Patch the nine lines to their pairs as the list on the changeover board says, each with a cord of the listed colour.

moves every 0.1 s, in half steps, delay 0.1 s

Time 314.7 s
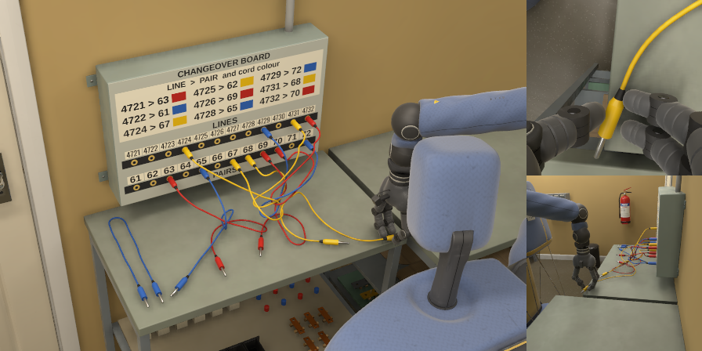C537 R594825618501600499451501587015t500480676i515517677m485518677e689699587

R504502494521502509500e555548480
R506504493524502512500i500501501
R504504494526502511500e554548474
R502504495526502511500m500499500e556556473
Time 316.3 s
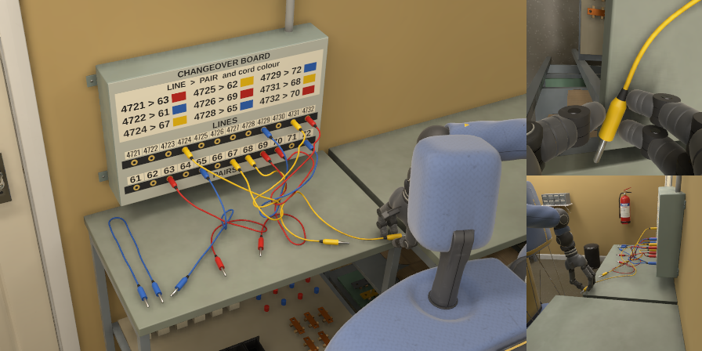C537 R595826618489595528454470584015t500480676i515520678m485514678e706714579

Rm500496500
Rm500495500
R499500498m500495500
Rm500494500
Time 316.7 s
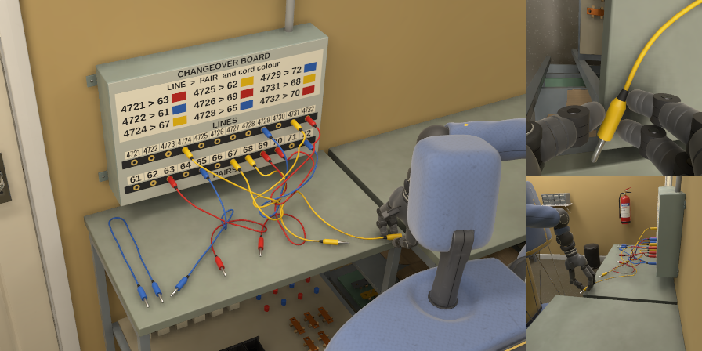C537 R595826618489595528454470584015t500480676i515520678m485513679e706714579

Rm500494499
Rt500505498i500496499m500495498
Rt500512495i500491497m500490495
Rt500519492i500486495m500485493
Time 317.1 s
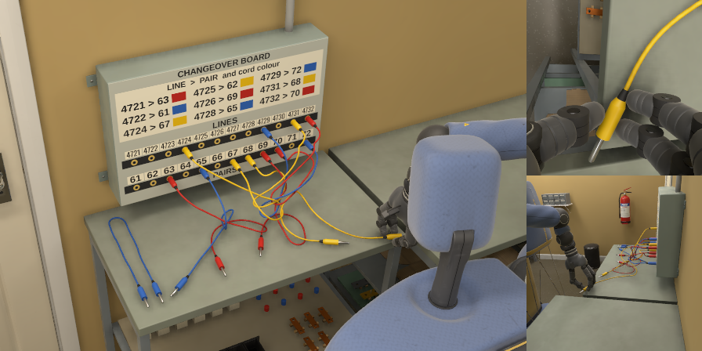C537 R595826618489595528454470584012t500481676i515519678m485512679e706714579

Rm500484493
hold
Rm500483493
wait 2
R499488496497500497500
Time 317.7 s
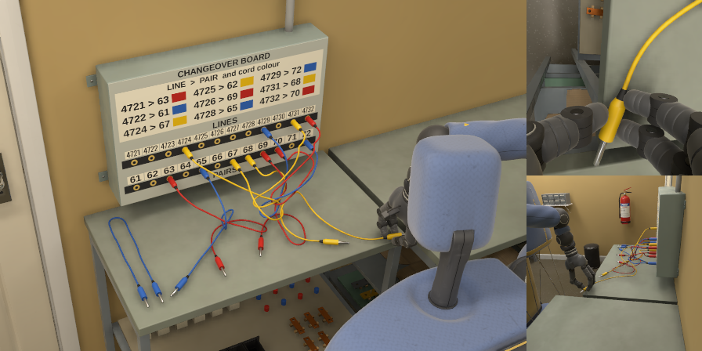C537 R595826618489595528454470584009t500483675i515517677m485512678e706714579

R499472496494498496500
R488446496489492494500
R474426493484486491500
R448420488483478490500e442442527
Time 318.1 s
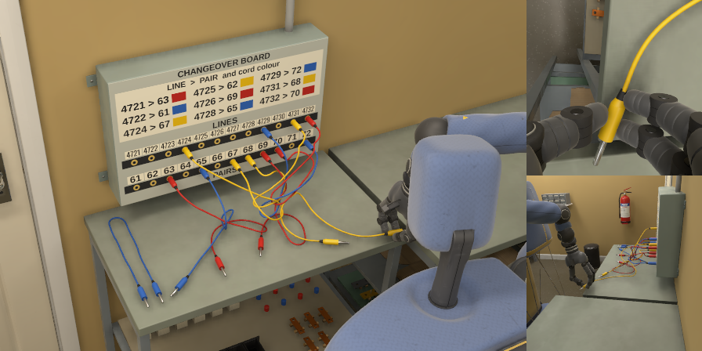C537 R593818617491597522450477583009t500483675i515517677m485511678e702708581

R427426484484472491500e423436533
R411432482484468493500e415444536
R408442479484466493500e409450536
R407448477487464494500e403450532
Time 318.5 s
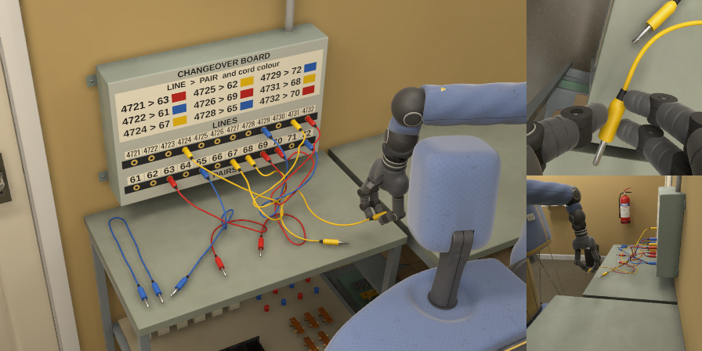C537 R577803614494599508432490572009t500483675i515517677m485511678e683694589

R402452475487462494500e399448527
R401462466490458496500e393434517
R401472462492454497500e393438512
R403482457495450498500e403462515
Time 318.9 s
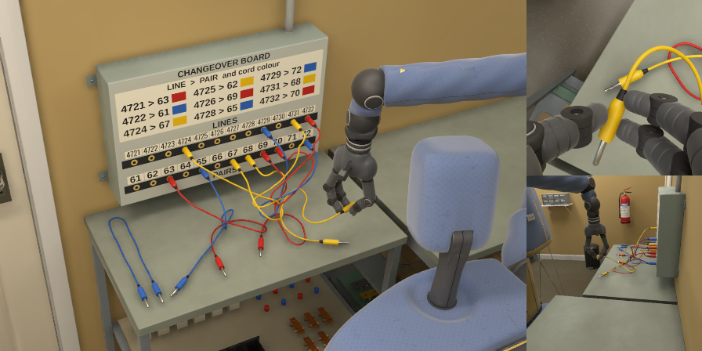C537 R555794608497600498412499548009t500483675i515517677m485511678e658680593

R405496450494446500500e403482517
R405504450494444502500e402488513
R404504448496442501500e399488510
R403506446496442501500e395490507
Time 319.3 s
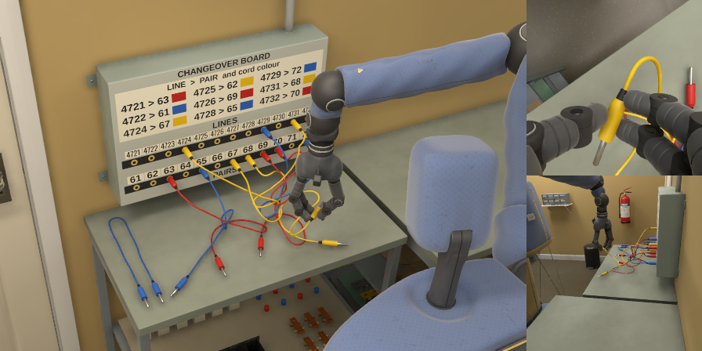C537 R534794598500600493400501508009t500483675i515517677m485511678e635675596

R403506446496446500500e391492502
R407514449496450500500e390498499
R407522449496452500500e389506497
R410530452496460500500e391514496
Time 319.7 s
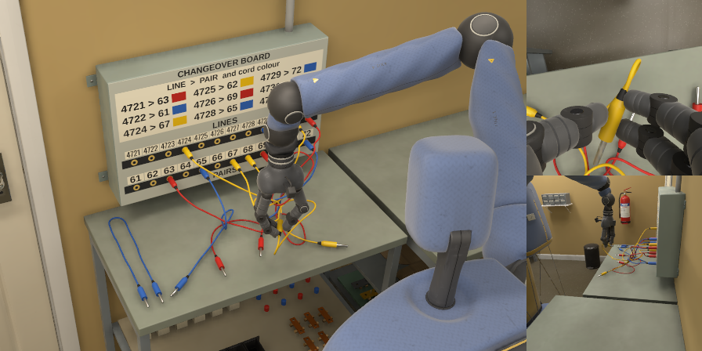C537 R512797586504599491406501467009t500483675i515517677m485511678e609673596

R411536456496466500500e395534501
R412542457496470500500
R420544461496476500500
R441532470497482499500
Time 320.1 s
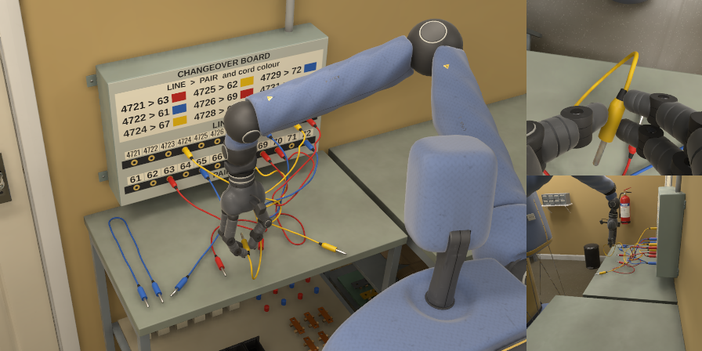C537 R492806577508599488417500444009t500483675i515517677m485511678e585680595

R461520479500488500500
R482508488t500515494i500488495m500483492
hold
hold
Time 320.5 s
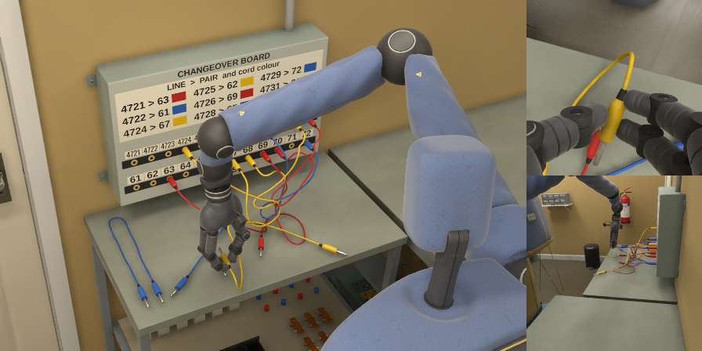C537 R485810574510599489422500438009t500483675i515517677m485511678e578682594

R499498498
R497498497500498500500
R497498499500490500500
R498498501500478500500
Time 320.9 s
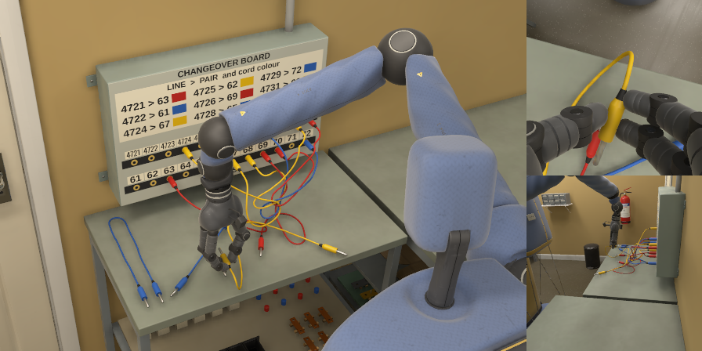C537 R485810574510599489423500436009t500483675i515517677m485511678e578682593

R497500503499462498500e476480482
R496500506499446498500
R494500507500436500500
R496500506500430500500
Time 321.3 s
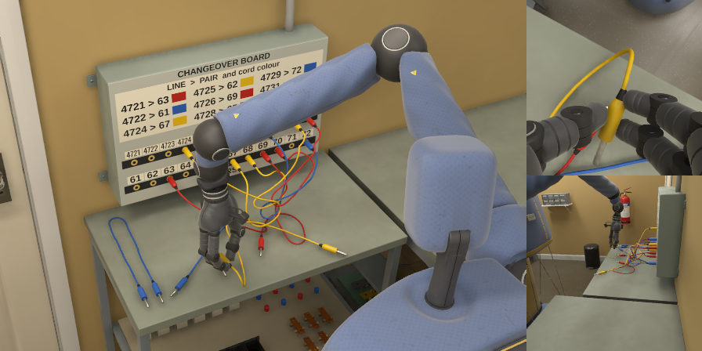C537 R484811575513599492448500414009t500483675i515517677m485511678e572677589

R497500508502428499500e463468467
R494500507502428499500
R496500506502428499500
R497502508499426498500e474474472
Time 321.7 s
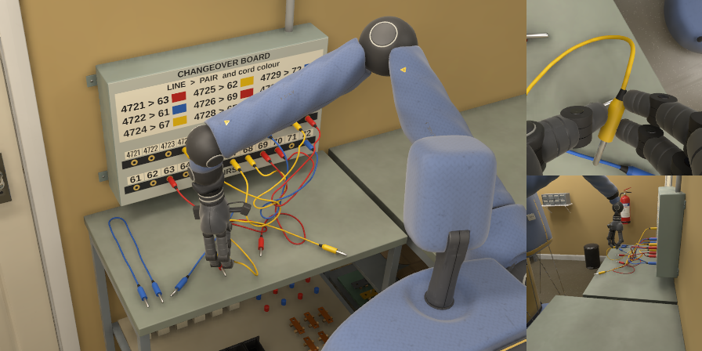C537 R483811578516599500501500400009t500483675i515517677m485511678e565669582

R497500508499426498500
R496500506502426499500
R497500508503428501500e503502503
R497500508500428500500
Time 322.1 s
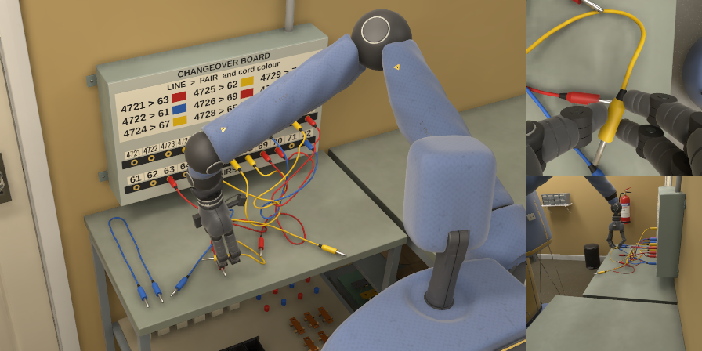C537 R483812580514599510555500416009t500483675i515517677m485511678e563665578

R499502507500428500500e509504507
R497500508502426499500e517512517
R497500508502426499500
R497502508500428500500
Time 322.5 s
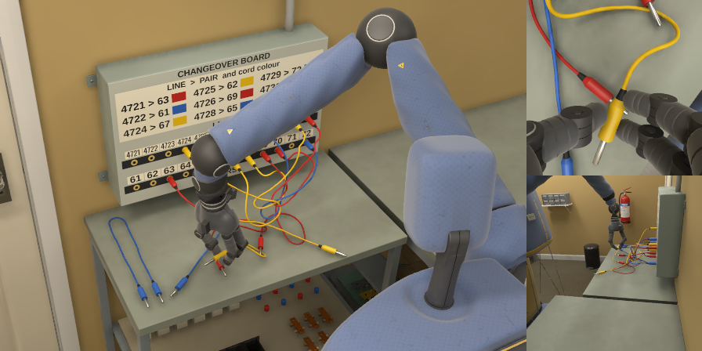C537 R482813582507598516591500459009t500483675i515517677m485511678e566665580

R497500508500428500500e531514524
R497504508500428500500
R495512515500428500500
R490514517500426500500e529522525
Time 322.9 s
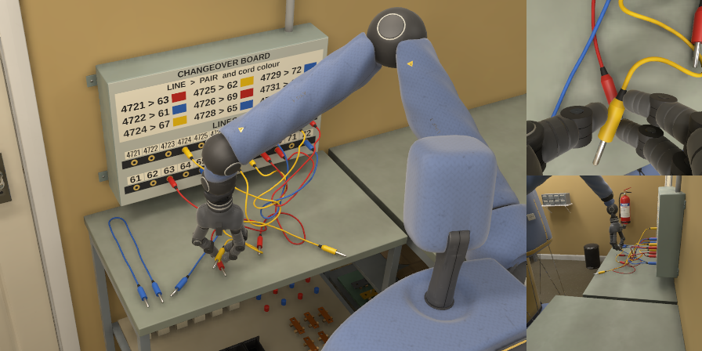C537 R481815585498598517599500513009t500483675i515517677m485511678e572666583

R488518518501432502500e534542538
R492522518501440502500e524534527
R494522513500460500500e510522515
R496518501500482500500t500511495i500492497m500487494
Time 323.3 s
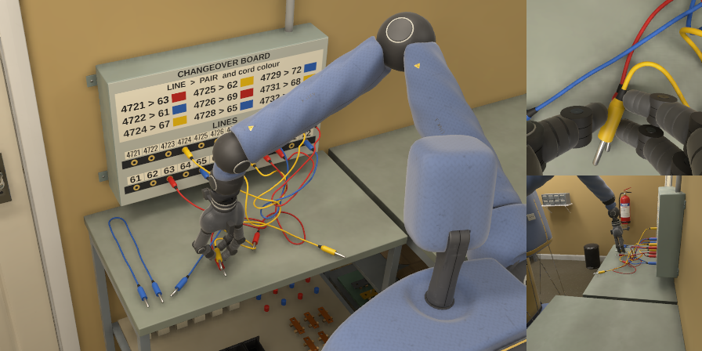C537 R479819590490598515581500558009t500483675i515517677m485511678e577672588

R499510496500494500500t500504499i500497499m500495498
Rt500499500i500501500m500501500
R499498498t500498500i500502500m500502500
hold
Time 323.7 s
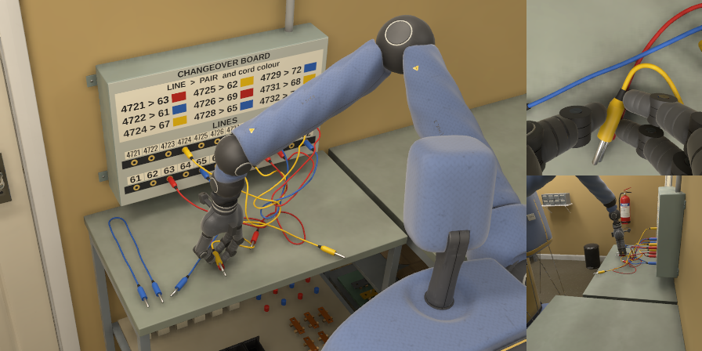C537 R479822590489598514578500562012t500481676i515518677m485512678e577673589

hold
R499498498499502498500
R499498498488514492500t500501500e494526511
R499500498479526485500e495556526
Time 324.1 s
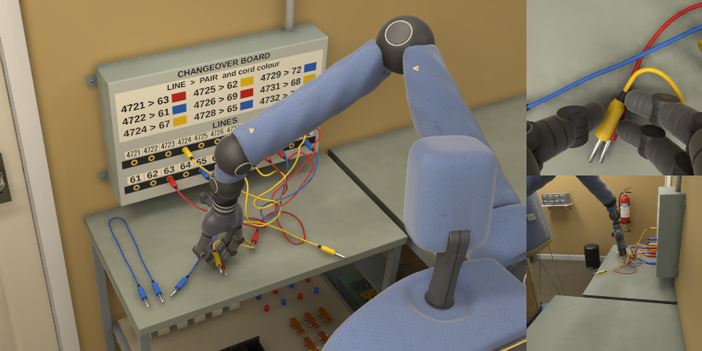C537 R479822590491599512580500560014t500480676i515519677m485513678e576675589

R500502500474532482500
R500502500473530485500
R499498496484518491500
Rt500498501i500499501
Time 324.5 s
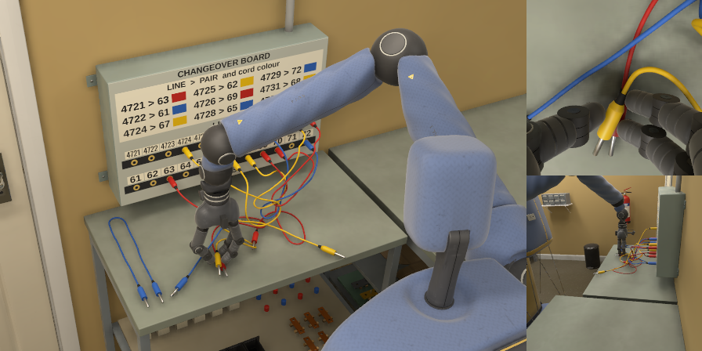C537 R479822590502600494591500541014t500480676i515519677m485514678e575683593

Ri500498501
R499498498500500500500i500497501
Ri500496500
Ri500495500
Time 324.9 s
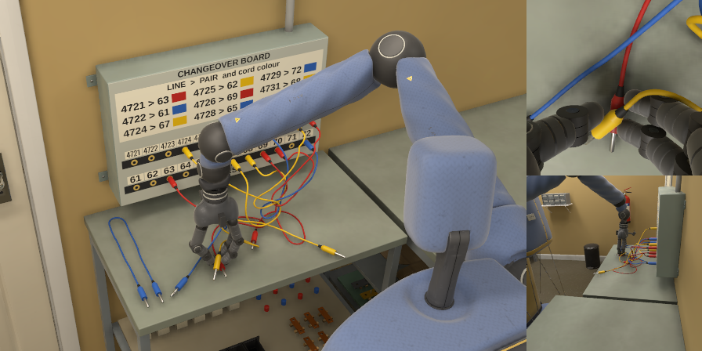C537 R479822590503600493591500541014t500479677i515517678m485514678e575684593

Ri500495500
Ri500495500
Ri500495500
Ri500495500
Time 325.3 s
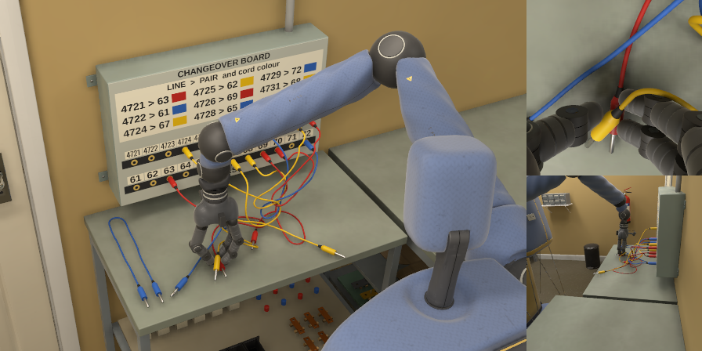C537 R479822590503600493591500541012t500478677i515512678m485514678e575684593

Ri500495500
Rt500503499i500498499m500498499
Rt500509497i500495497m500494498
Rt500511497i500494497m500493498
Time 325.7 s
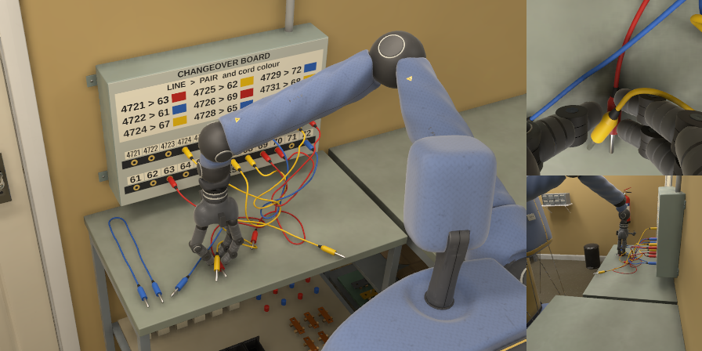C537 R479822590503600493591500541010t500479677i515509678m485513678e575683593

Rm500494498
Rt500509496i500493497m500493497
Rt500511496i500491497m500491497
Rt500512495i500491496m500490496
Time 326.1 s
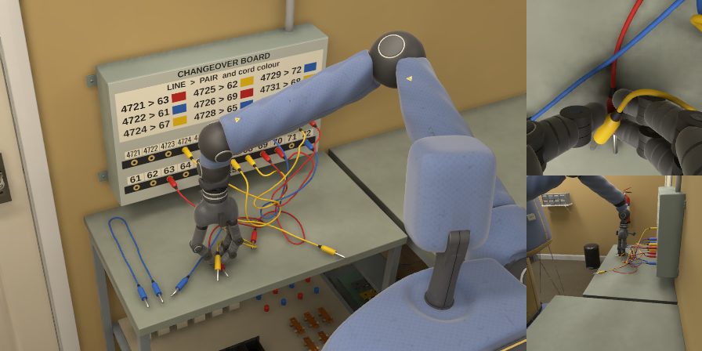C537 R479822590503600493591500541005t500482676i515507677m485511677e575683593

Rt500513495i500491496
Rm500490496
hold
R499496498t500514494i500491496m500489496
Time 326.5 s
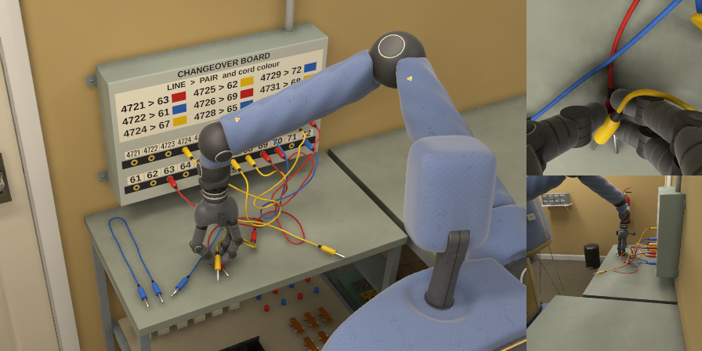C537 R479822590503600493591500541003t500483676i515506677m485511677e575684593

R499484498
R497472497502504499500i500491496
R480470497502520499500t500515494m500488495
R462476498503536501500i500492497m500487495
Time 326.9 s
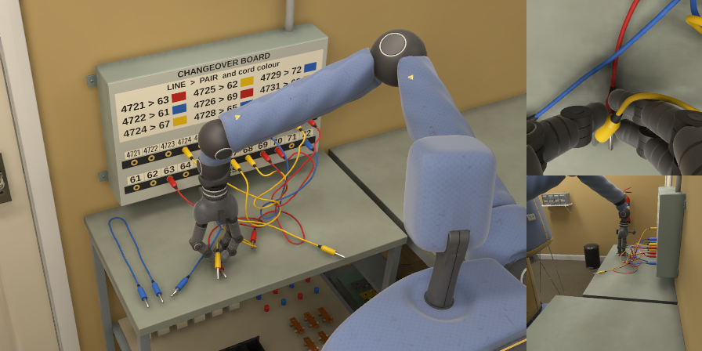C537 R478819590503600493593500538002t500483676i515504676m485511677e574682592

R451488496504546500500t500516493i500491496
R447496495504552500500t500517493i500491496m500485494
R447500495504552500500i500491496
R447500497506552500500
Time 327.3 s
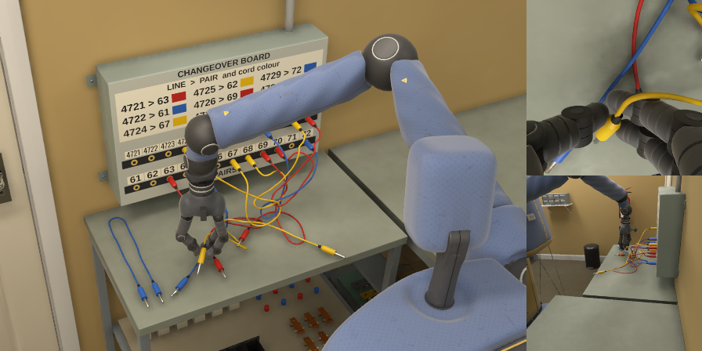C537 R467817590500600495600500502000t500484676i515502675m485512678e568687592

R447500495506552500500
R449502497504550500500
R459514495504538500500
R475530497504526500500
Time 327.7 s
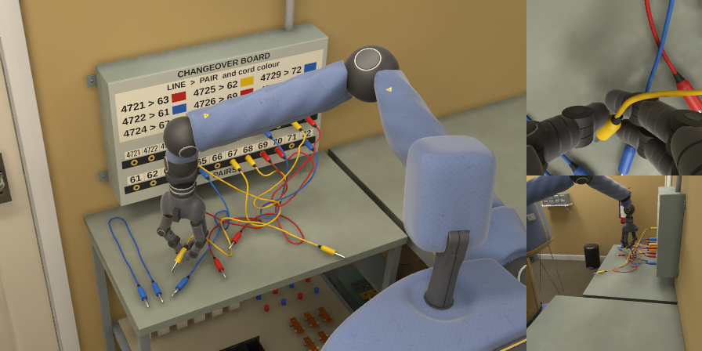C537 R456818590500600498593500464000t500484676i515501675m485512678e559694590

R486530497503514501500
R497524497
R499510498t500504497i500501499m500500499
R499500498t500493501i500513502m500512502
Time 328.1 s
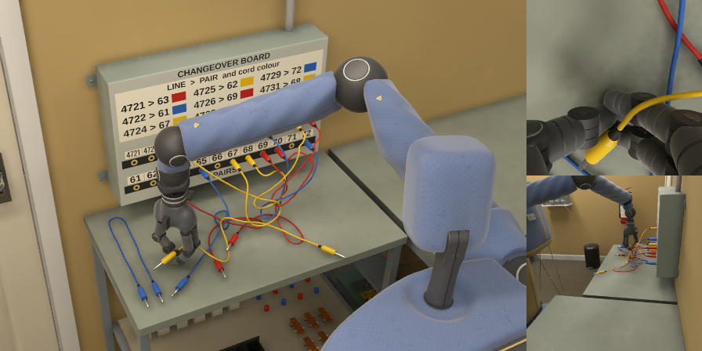C537 R454824590500600499590500456000t500490674i515500674m485502674e557698590

Rt500486503i500522504m500520504
Rt500485504i500521504m500519504
Rt500490502m500512502
hold
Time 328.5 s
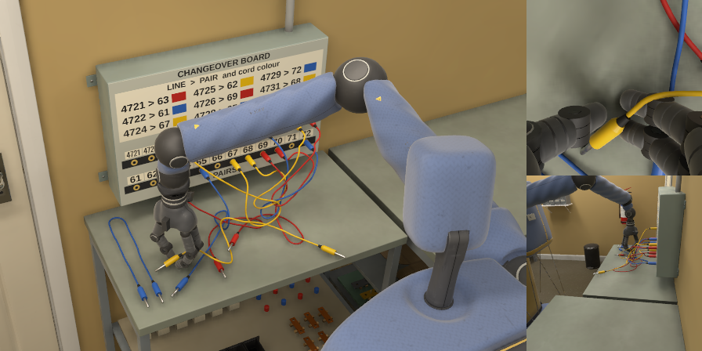C537 R454824590499600500590500456021t500477676i515520678m485521678e557698590

hold
hold
hold
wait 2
R498498494500516500500t500498500i500502500m500502500
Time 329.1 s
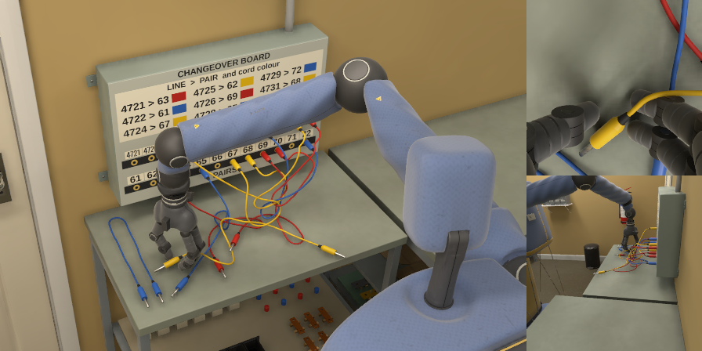C537 R454824590499600500590500456026t500475676i515524678m485524678e557698590

R495496493500534500500e496512501
R493496492500544500500
R493494492500548500500
R494496491500550500500
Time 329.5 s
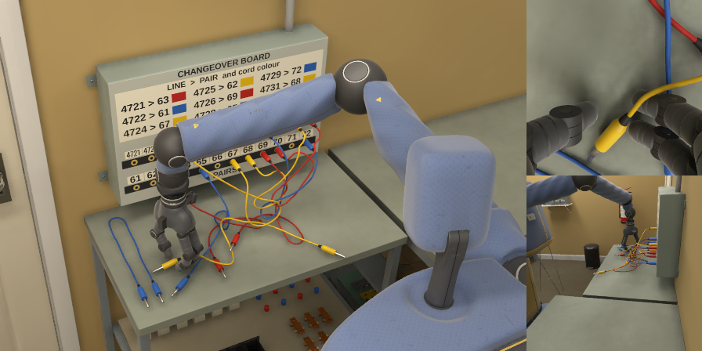C537 R453824589499600499575500434030t500473676i515526678m485525678e557701591

R494494491500550500500
R494494491500550500500
R492496490500548500500e490504496
R494496491502544499500e487484488
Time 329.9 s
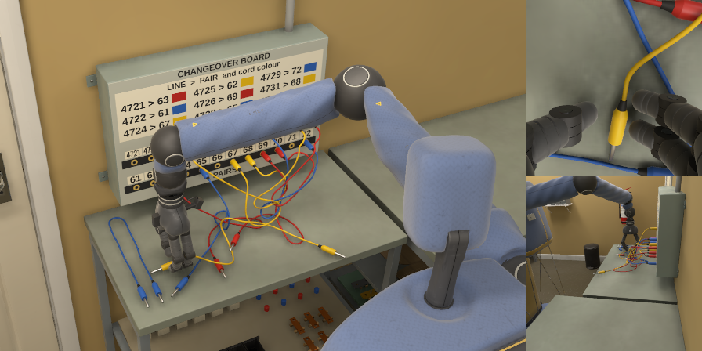C537 R451823587499600499544500410030t500473676i515526678m485525678e556703591

R495494493502538499500e488492492
R496496495500522500500
hold
hold
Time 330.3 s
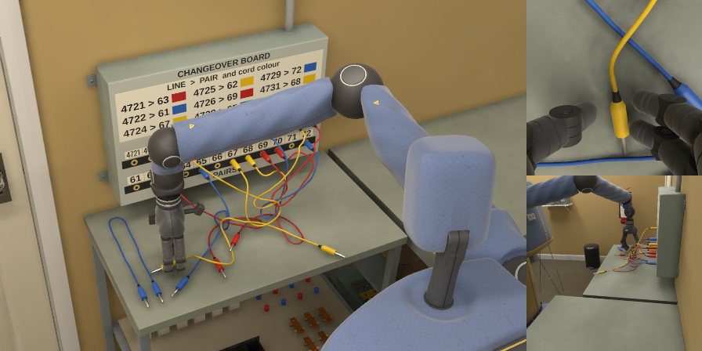C537 R450823587499600500523500403030t500473676i515526678m485525678e555702591

R499498498500500500500
R499498496500498500500t500504500i500496500m500496500
R497502493502486499500t500502499i500497499m500498499
R496508491504472499500t500508498i500493498m500494498
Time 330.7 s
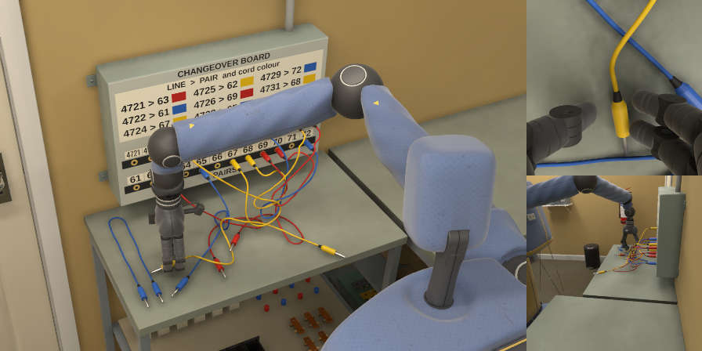C537 R450823587499600500525500403027t500475676i515524678m485524678e554702590

R494510490503468497500t500502500i500498500m500498500
R494508490503470497500t500507498i500494498m500494499
R497504493504480499500t500499501i500500501m500501501
R499502496t500498501i500502501
